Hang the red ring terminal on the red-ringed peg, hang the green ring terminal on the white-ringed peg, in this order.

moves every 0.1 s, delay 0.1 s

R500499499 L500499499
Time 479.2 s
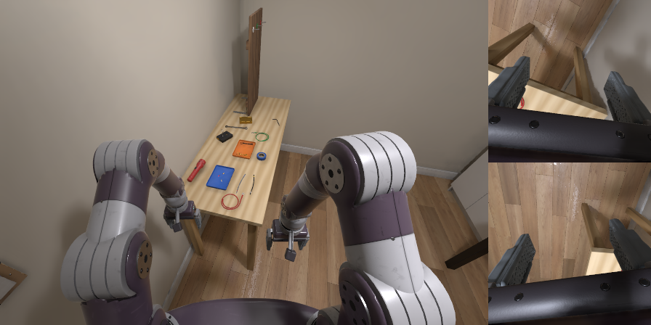C544 R533668325500600500400500499094e539547297 L443683352500600501400500498094e447565317

B500498502
B501494506
B503488512
B505482519
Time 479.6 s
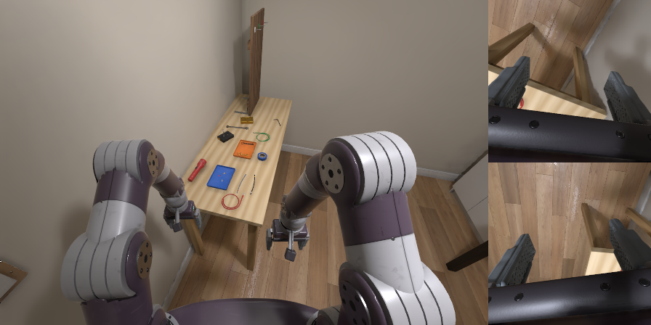C544 R534668326500600500400500499094e540547298 L444683353500600500400500498094e448565318

B506475526
B507469532
B508464537
B510460542
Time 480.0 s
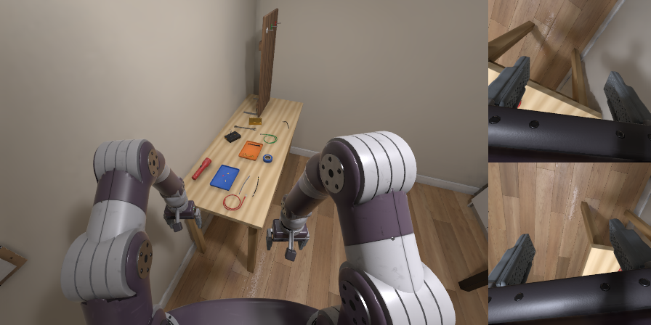C544 R533668325500600500400500499094e538547297 L444683352500600500400500498094e447565318

B512455547
R501500500 B513450552
B514446557
B516442561
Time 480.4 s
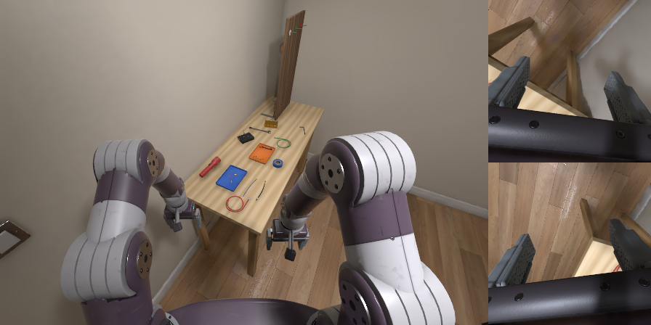C544 R533668326500600500400500499094e540547298 L444683353500600500400500498094e448565317

B517439564
B517436567
B518434569
B519433571
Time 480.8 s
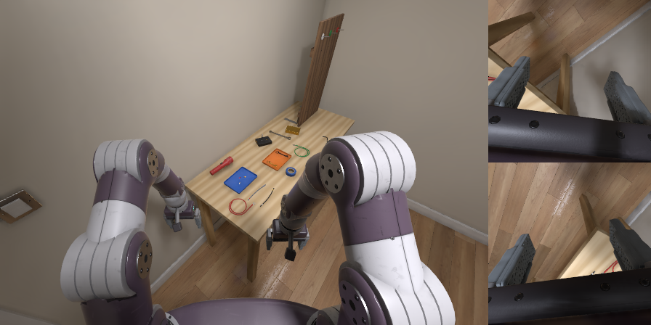C544 R533668326500600500400500499094e537547296 L443683353500600500400500498094e445565318

B519432572
B519430573
B520430573
B520431573
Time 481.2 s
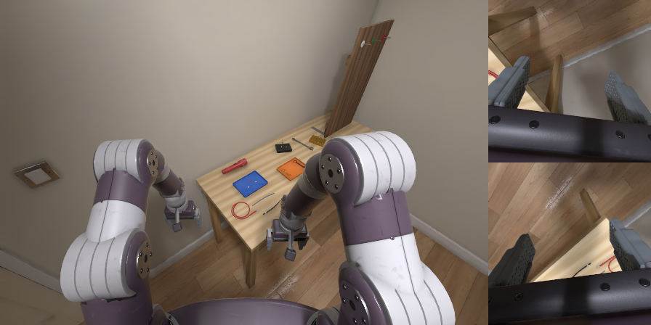C544 R533668326500600500400500499094e537547296 L443683353500600501400500498094e445565318

B519432572
B518433570
B518435568
B517438565
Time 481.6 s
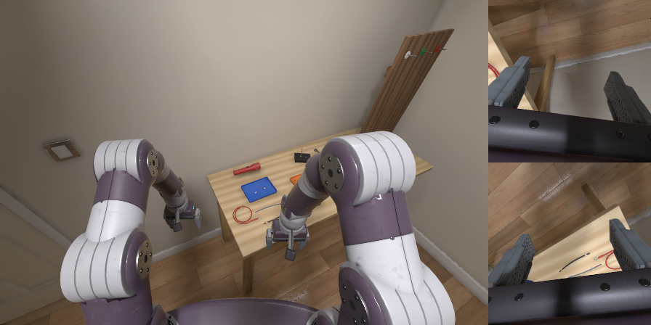C544 R533668326500600500400500499094e537547296 L443683353500600500400500498094e445565318

B516441562
B515444558
B514448554
B512453550
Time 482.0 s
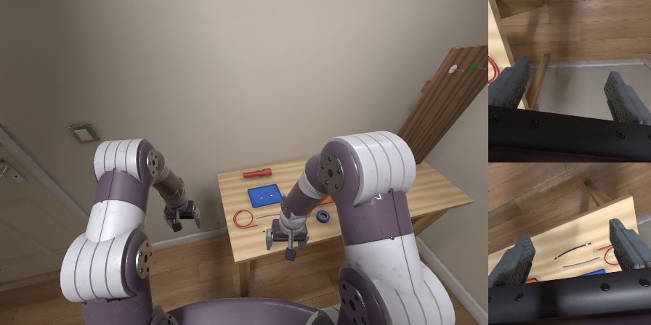C544 R533668326500600500400500499094e537547296 L443683352500600500400500498094e445565318

B511457545
B510462540
B508467534
B506473528
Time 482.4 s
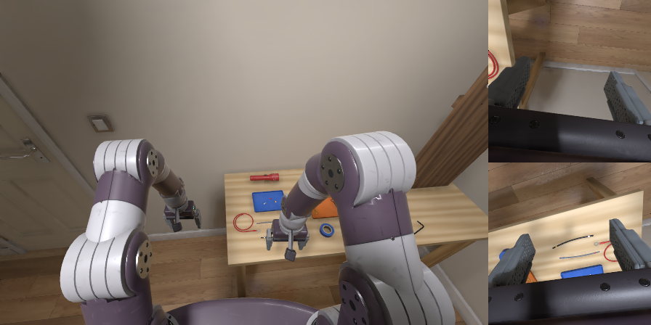C544 R533668325500600500400500499094e537547297 L443683352500600500400500498094e445565317

B505479522
B504485516
B502491510
hold
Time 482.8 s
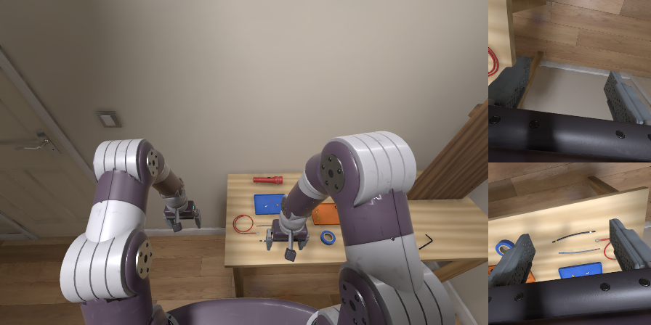C544 R533668325500600500400500499094e538547297 L443683352499600500400499498094e446565317

hold
R498500499
R497503504500498500500
R496506509500495500500
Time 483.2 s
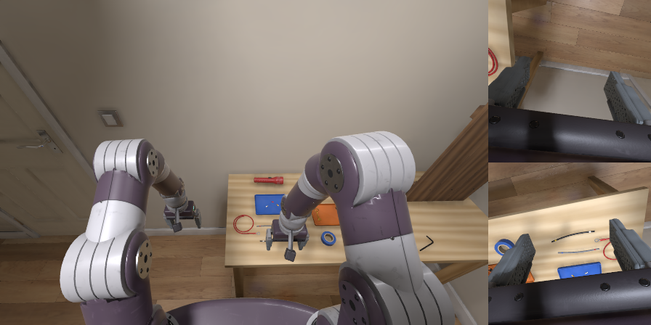C544 R533668326500600500400500499094e539547298 L443683352500600500400500498094e447565317

R493509513500490500500
R491511515500486500500
R491512516500483500500
R491512516501482500495
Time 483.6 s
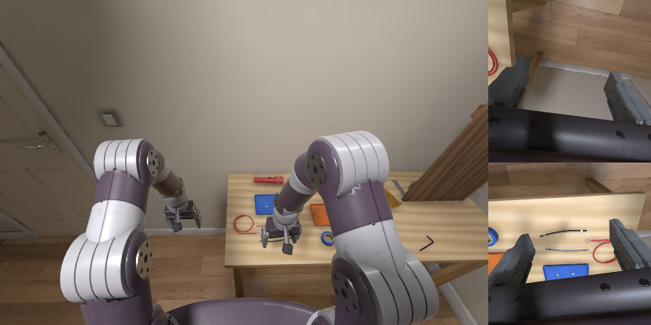C544 R529673332500600499402500482094e536551303 L443683352500600500400500498094e447565317

R490512516501482501500
R490512516501482501486
R490512517501482500500
R490512517500482500485
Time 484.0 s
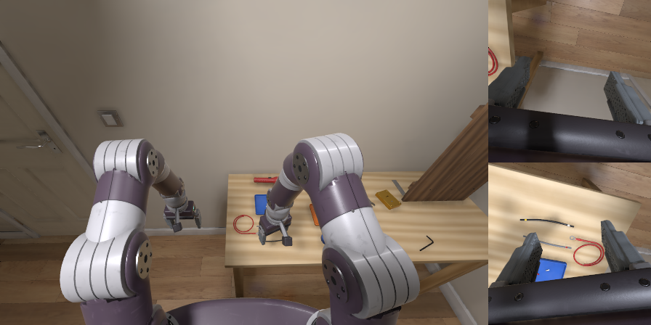C544 R525679340500600500411500455075e533557310 L443683352500600500400500498094e447565317

R490513517500482500500
R491513517501482500486
R491513517501482501500
R490513517501482501485
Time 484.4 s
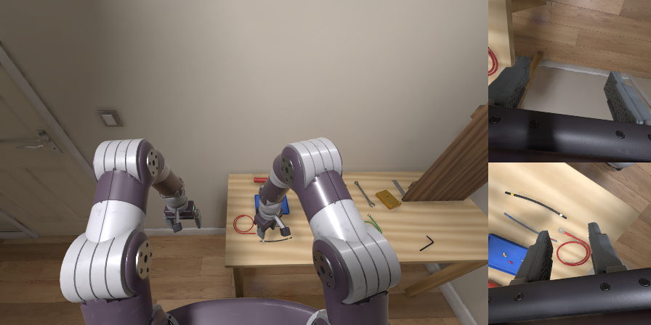C544 R521685347500600499427500432046e530565316 L443683352500600500400500498094e447565317

R490514516501483500500
R491515515501483500488
R492516515501482500500
R492517514501482500497
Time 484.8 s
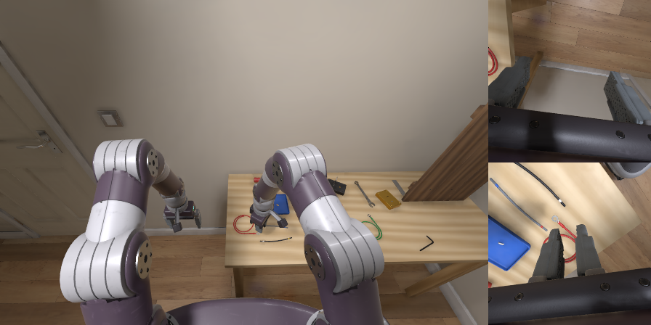C544 R516692355500600500448500415019e527573322 L443683352500600500400500498094e447565317

R493519513500482501500
R494521511500482501500
R494522510501482500500
R495522508501482500500
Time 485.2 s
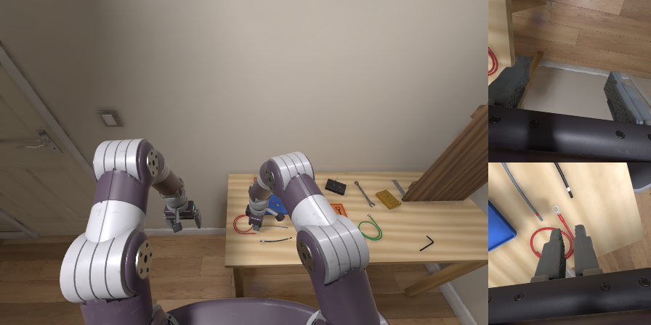C544 R513701361500600499474499403016e525582327 L443683352500600500400500498094e447565317

R497523506501483500500
R498523504501485500500
R499520502501489501500
R500515500501494501500
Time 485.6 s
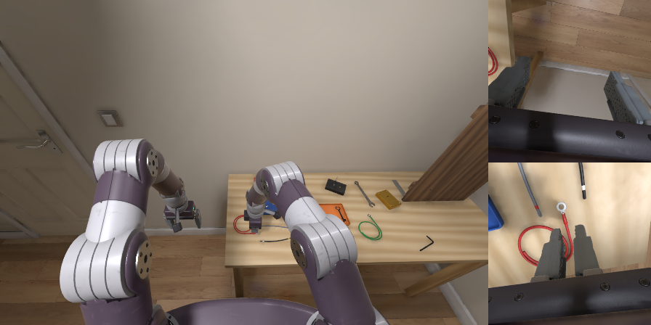C544 R511712364500600500500500400016e523595330 L443683352500600500400500498094e447565317

R500508499
hold
hold
hold
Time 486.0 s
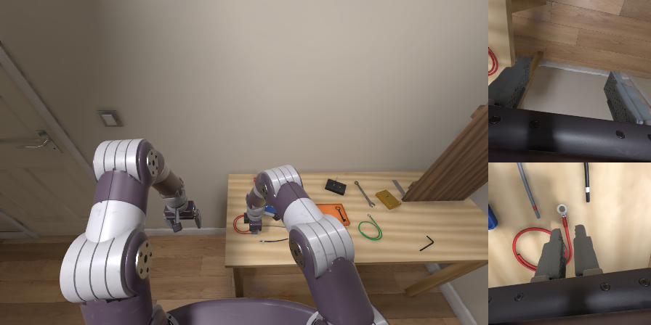C544 R511714364500600500502500400016e523597331 L443683352500600500400500498094e447565317

hold
hold
R501498499
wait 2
R501499499
hold
R501500499
R500504500
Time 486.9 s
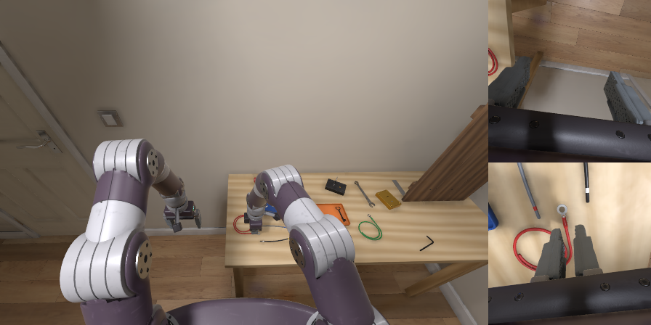C544 R511714364500600500501500400016e523596331 L443683352500600500400500498094e447565317

R500509502
R500516503
R501519502500501500500
R501517501
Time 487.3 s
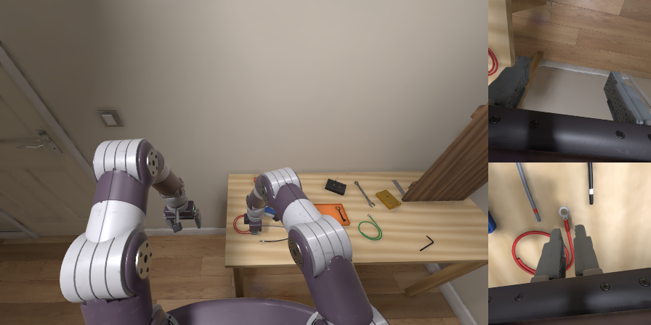C544 R511719365500600500501500400016e523601332 L443683352500600500400500498094e447565317

R500512500500500500500
R500507499
R500503499
R500501499
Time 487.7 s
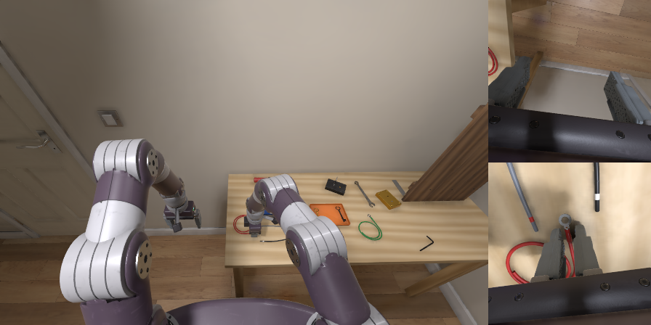C544 R511725365500600499501499400016e522607332 L443683352500600500400500498094e447565317

hold
R501499499
R501499499500500500484
hold
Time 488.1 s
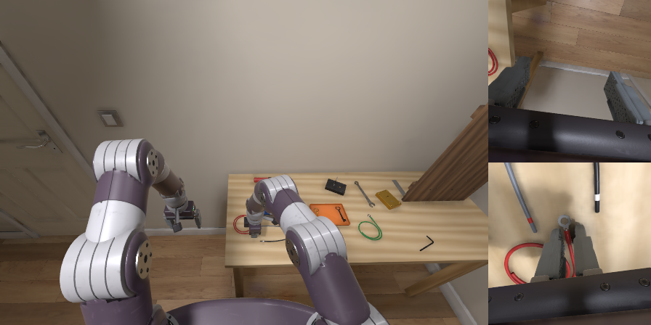C544 R511725365500600500501500400016e522608332 L443683352500600500400500498094e447565317

hold
hold
hold
hold
R500492500
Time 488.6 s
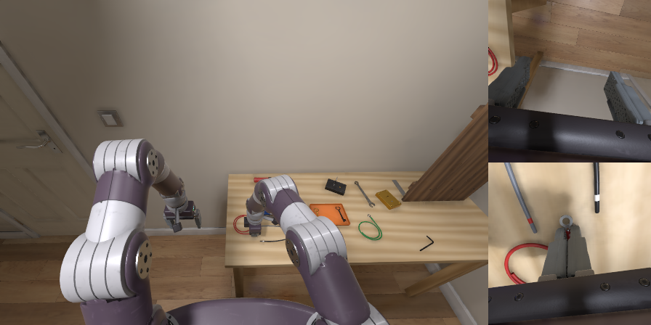C544 R511725365500600499501499400006e522608332 L443683352500600500400500498094e447565317

R500483500
R501470499500499500500
R501458499501498500500
R501451499501495500500
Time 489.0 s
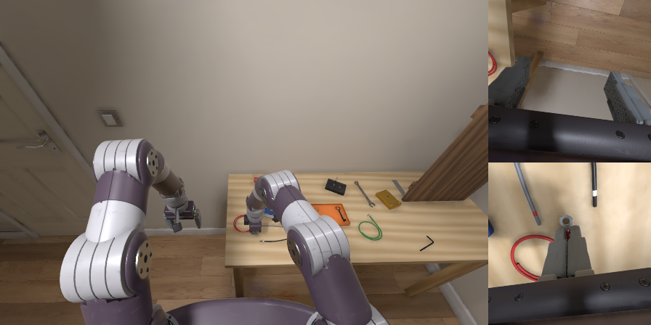C544 R511716365500600501502501400006e523596330 L443683352500600500400500498094e447565317

R502448499501491500500
R503447500503489501500
R503448500504488501500
R504448500505488500500
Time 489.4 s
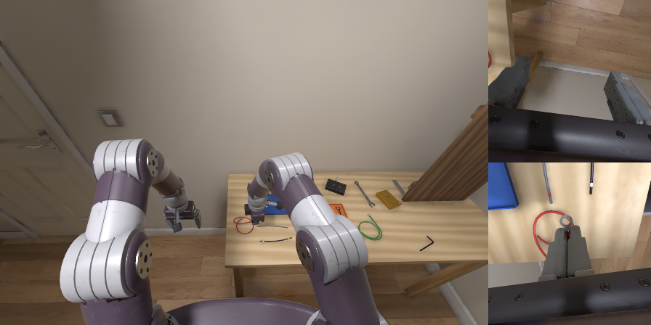C544 R512696365499600504513504401006e525581326 L443683352500600500400500498094e447565317

R504447501505488500500
R505447501506488500500
R507447500506489500500
R513449500506490500500
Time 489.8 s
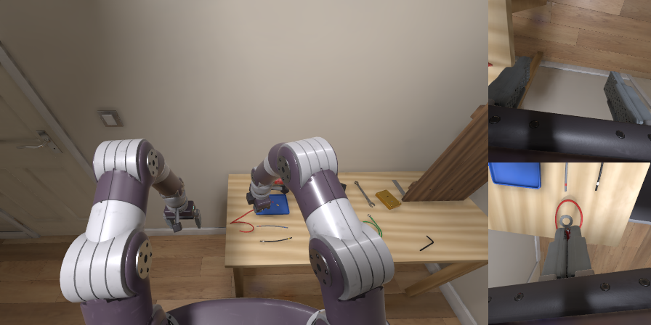C544 R513673366497599513531513406006e529563316 L443683352500600500400500498094e447565317

R519451500506491499500
R526454501506494499500
R532458501506496498500
R539464500506497498500
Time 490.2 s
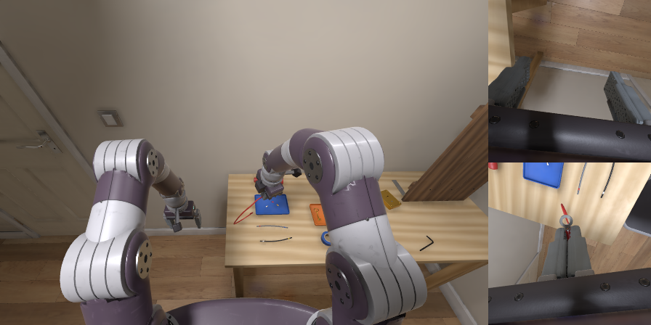C544 R521652366495597522542522412006e537549303 L443683352500600500400500498094e447565317

R544470500506499497500
R548476500506501496500
R551480500506501495500
R553484500506501495500
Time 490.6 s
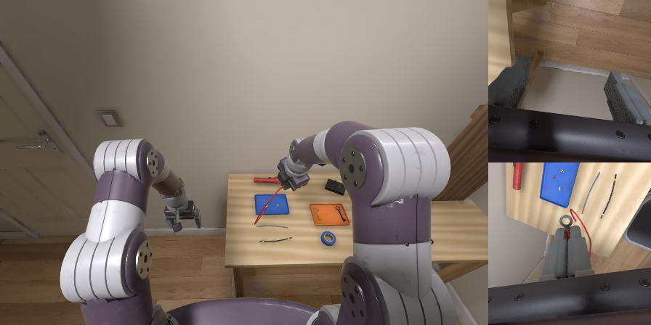C544 R539638367497595531545529416006e545542293 L443683352500600500400500498094e447565317

R553487499506502494500
R554488499505503494500
R554488498504503494500
R551488498502504494500
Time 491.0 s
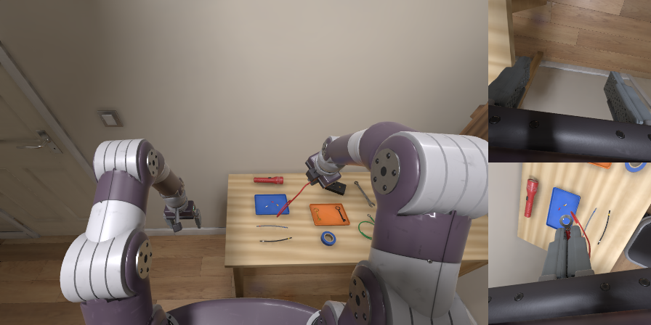C544 R562632367505592539545533417006e551540288 L443683352500600500400500498094e447565317

R547489498501505495500
R535492498501505496500
R522495499500504498500
R511496499500502499500
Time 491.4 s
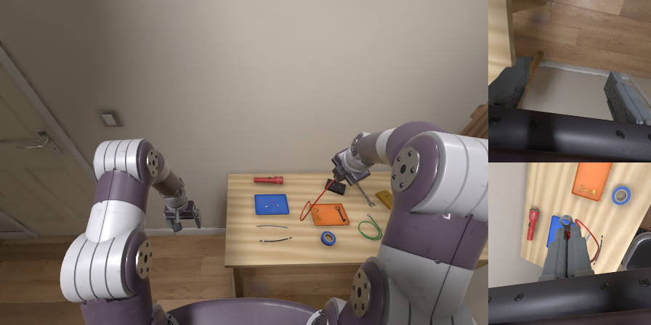C544 R581628367513590541542533415006e556540287 L443683352500600500400500498094e447565317

hold
hold
hold
hold
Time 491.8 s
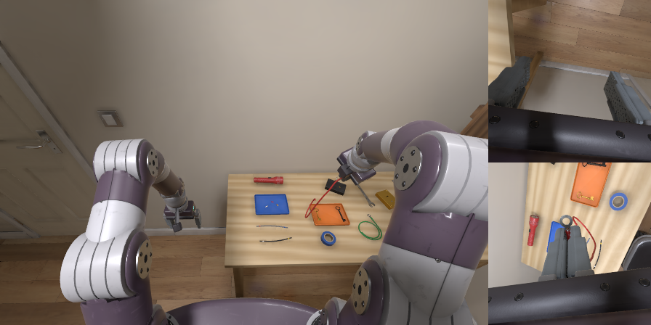C544 R584628367514590541541532415006e556540287 L443683352500600500400500498094e447565317

hold
hold
R499500499
hold
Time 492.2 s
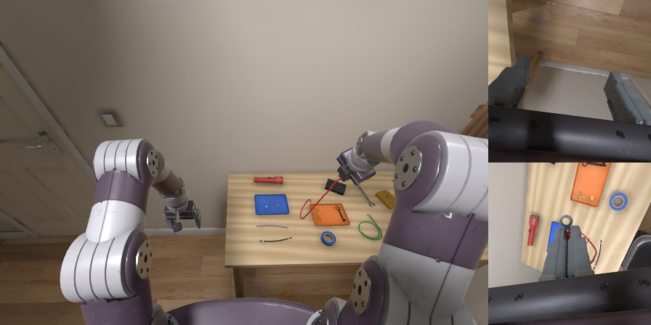C544 R584628367514590541541532415006e556540287 L443683352500600500400500498094e447565317

hold
hold
B500499500
B500497500
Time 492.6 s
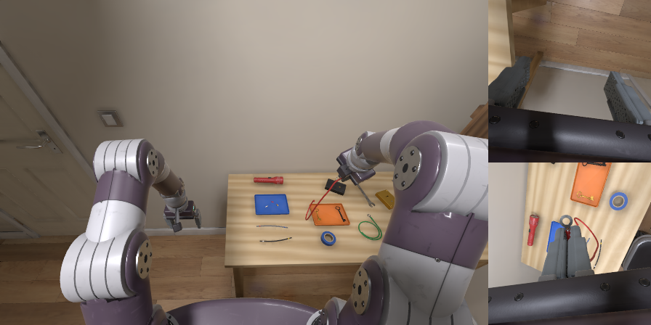C544 R584628367514590541541532415006e556540287 L443683352500600500400500498094e447565317

B500492499
B501486498
B501481497
B500475496
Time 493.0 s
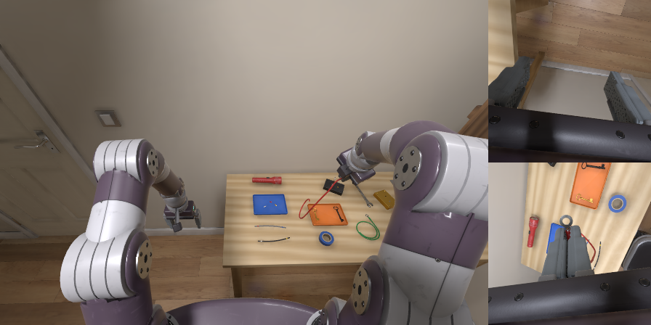C544 R584628367514590541541532415006e558540287 L444683352500600500400500498094e448565317

B500470495
B501465494
B501460494
B501455493
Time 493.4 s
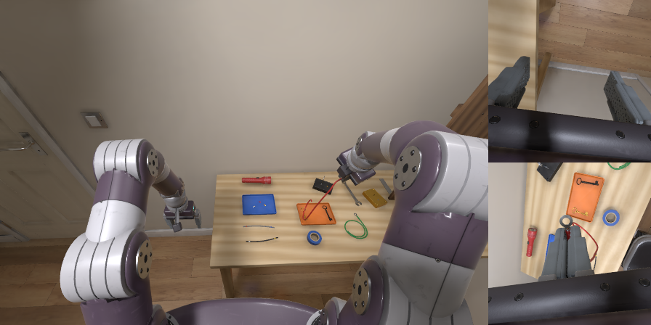C544 R584628367514590541541532415006e557540287 L444683352500600500400500498094e447565317

B501451492
B501447491
B501443491
B501439491
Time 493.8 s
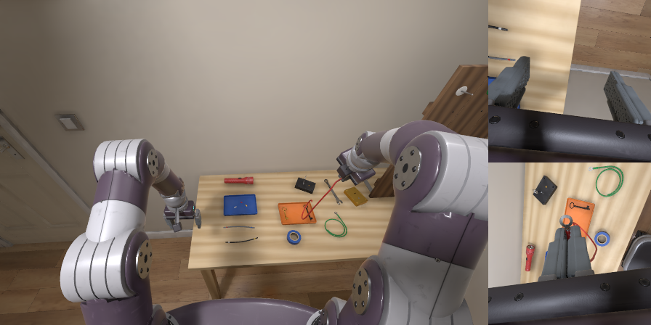C544 R584628367514590541541532415006e560540287 L443683352500600500400500498094e451565317

B501436490
B501434489
B501432489
B501430489
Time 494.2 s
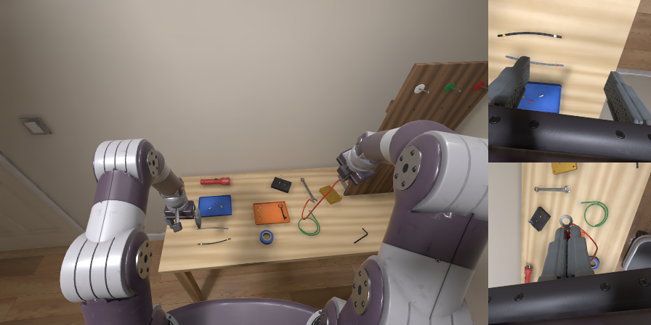C544 R584628367514590541541532415005e561540287 L443683352500600500400500498094e451565317

B501429489
B501428488
B501427488
B501427488
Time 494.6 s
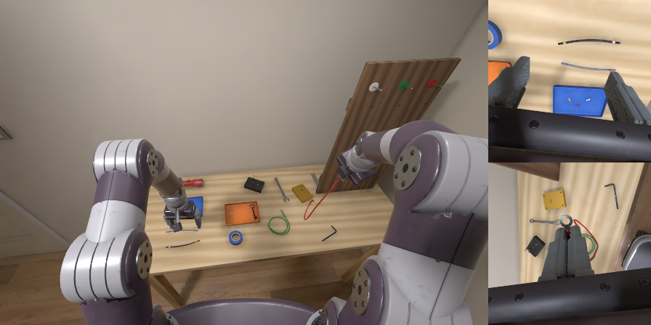C544 R584628367514590541541532415005e556540287 L443683352500600500400500498094e447565317

B501428489
B501429489
B501430489
B501431489
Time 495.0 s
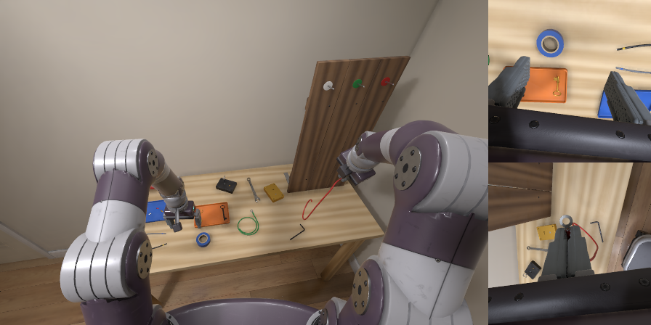C544 R584628367514590541541532415005e556540287 L443683352499600500400499498094e447565317

B501433489
B501436489
B501440490
B501443491
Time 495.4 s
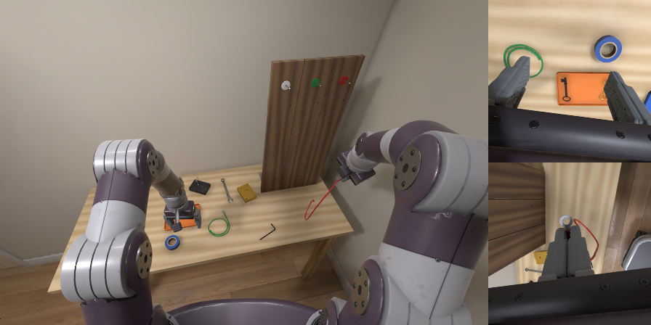C544 R583628367514590541541532415005e556540287 L443683352499600500400499498094e446565317

B501447492
B501451492
B501455493
B501459494
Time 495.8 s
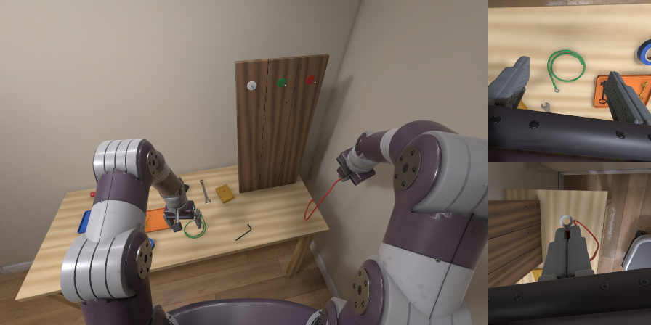C544 R583628367514590541541532415005e556540287 L443683352499600500400499498094e446565317

B501464494
B500470495
B500475496
B501480497
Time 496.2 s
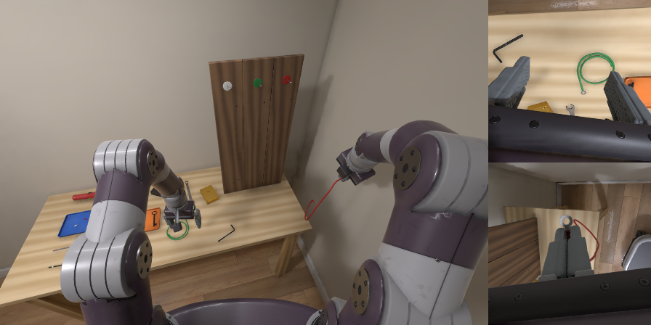C544 R583628367514590541541532415005e555540287 L443683352499600500400499498094e446565317

B501486498
B500492498
hold
hold
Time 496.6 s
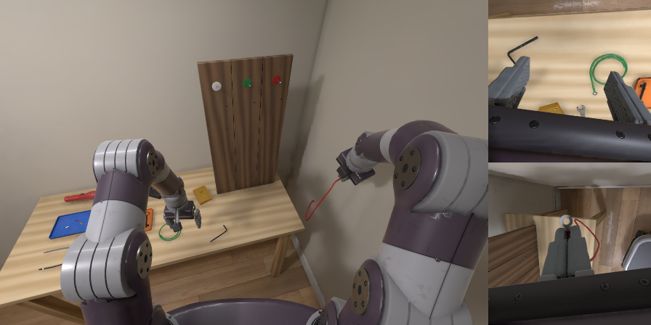C544 R583628367514590541541532415005e555540287 L443683352499600500400499498094e446565317

hold
hold
hold
hold
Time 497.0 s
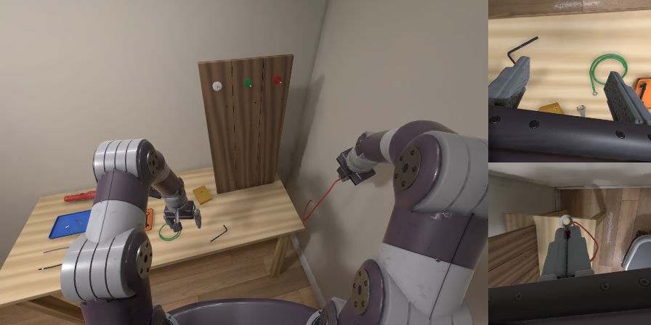C544 R584628367514590541541532415005e557540287 L443683352500600500400500498094e447565317

hold
hold
hold
hold
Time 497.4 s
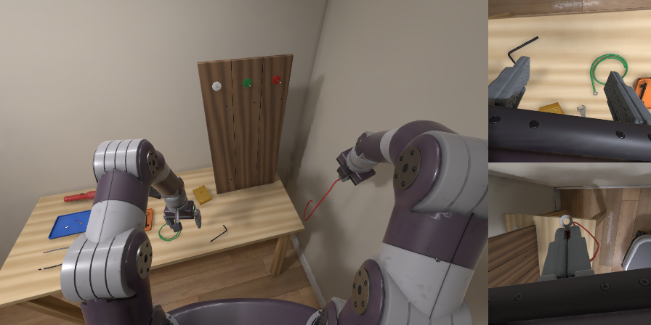C544 R584628367514590541541532415005e556540287 L443683352500600500400500498094e447565317

hold
hold
hold
hold
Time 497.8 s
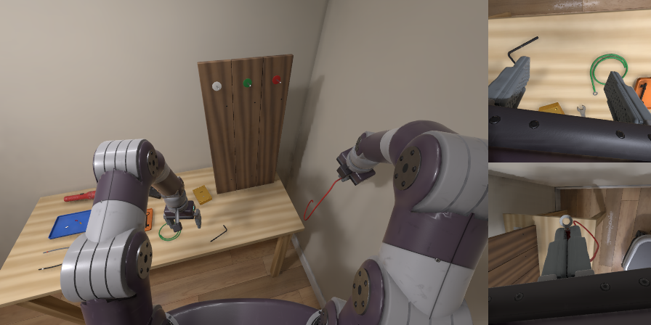C544 R584628367514590541541532415005e556540287 L443683352500600500400500498094e447565317

L496501503500502500500
L493502507500505500500
L492502509500510500500
L492503509500514500500
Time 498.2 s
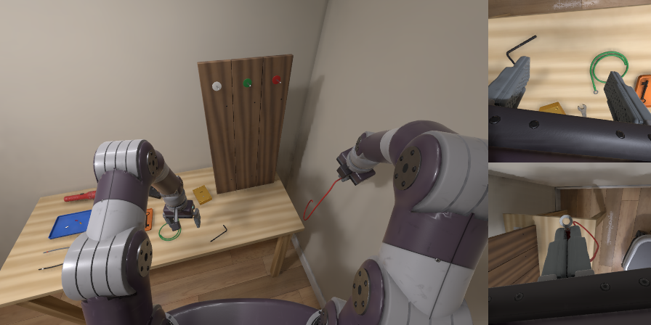C544 R584628367514590541541532415005e556540287 L441684355500600500400500504094e445567319

L493503509500517500500
L493502509501518500500
L492502509501518500500
L492502508500519500497
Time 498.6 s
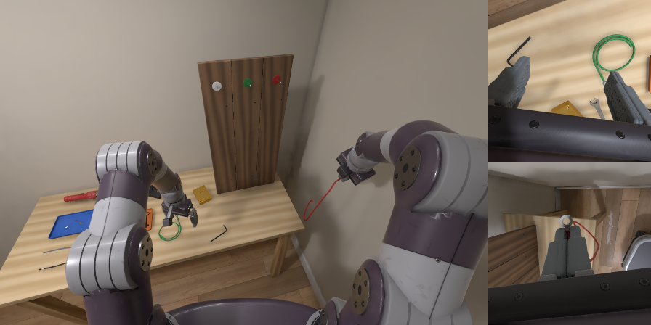C544 R584628367514590541541532415005e556540287 L438685358500600500403500526094e444569320

L493503508500519500500
L493503509501518500493
L492502509501518500500
L492502509500518500492
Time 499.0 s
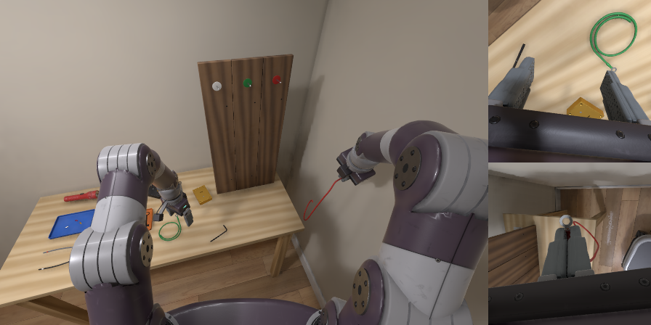C544 R584628367514590541541532415005e556540287 L435687363500600500415500553084e442572322

L493502509500518500500
L493502508501518500491
L492502509501519500500
L492503508501519500491
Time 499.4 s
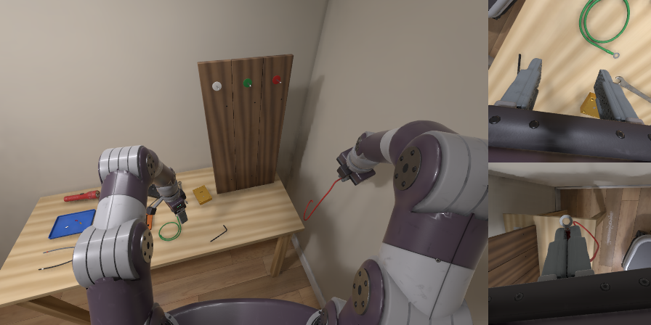C544 R584628367514590541541532415005e556540287 L432688367500600500433500574067e440576324

L493503508501518500500
L493503508500518501491
L493503509500518501500
L493504508501518500491
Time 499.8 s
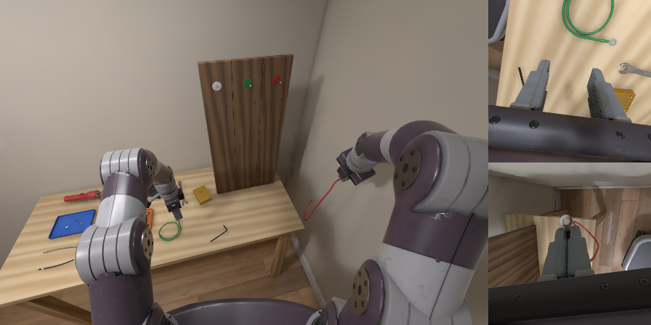C544 R584628367514590541541532415005e556540287 L428689371500600500457500590049e438579326

L493504508501518500500
L493504508500518500491
L493505507500519500500
L494505508501519500492
